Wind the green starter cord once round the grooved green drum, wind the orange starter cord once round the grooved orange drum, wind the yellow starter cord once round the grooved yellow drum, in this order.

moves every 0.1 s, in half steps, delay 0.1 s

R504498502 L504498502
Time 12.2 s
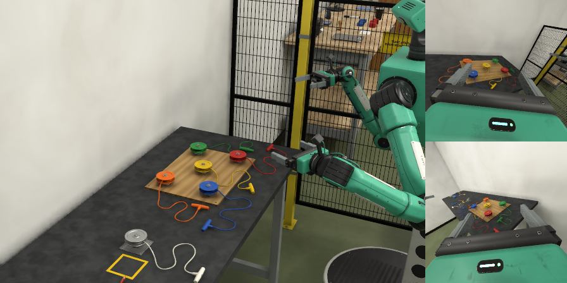C525 R601687809409508459460507591110e708756821 L562685636443508582581492558110e672725611

R504496502 L504494502
R502488501e500490500 L502486501e500490500
R502478501e501478498 L503478499e500478500
R504468500e501468498 L504468500e500468500
R504460500e500462500 L504460502e500462500
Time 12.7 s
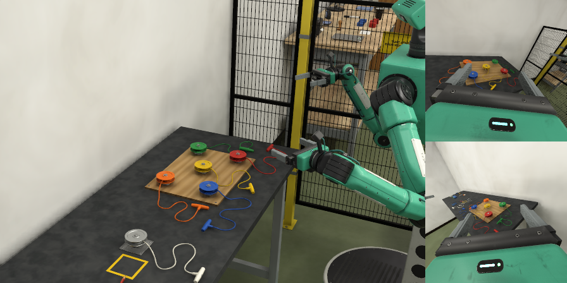C525 R601684809409508459460507591110e708753822 L562681636443508582581492558110e672723611

R504452502e495456502 L504450502e496456498
R502446501e491454505 L502446501e497454497
R502448501e494456504 L502448501e497456497
R504456502e498458499 L504454502e500458500
R504460502e501460498 L504458500e500460500
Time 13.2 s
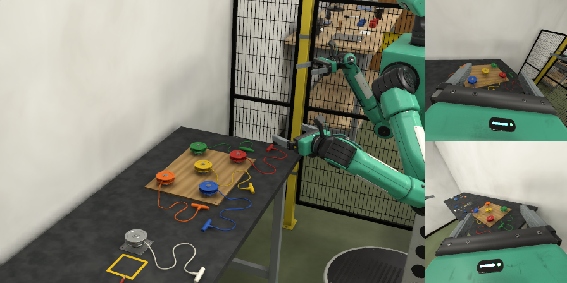C525 R601670809409508459460507591110e706742822 L562668636443508582581492558110e672711610

R504458500e500460500 L504456500e500460500
R504458500e500460500 L504458502e500460500
R504458502e500460500 L504458502e500460500
R502460501e501460498 L502458501e500460500
R502458501e500458500 L502456501e498458499
